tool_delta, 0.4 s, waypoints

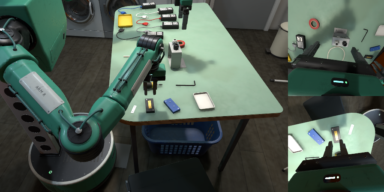R 14 590 629, 0 100 0, -100 0 -6, 24. L 175 457 977, 0 100 0, 2 0 -100, 110. Camera 1530, -1 70 71, 100 2 0

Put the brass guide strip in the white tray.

R499501569500500499501 L500500500
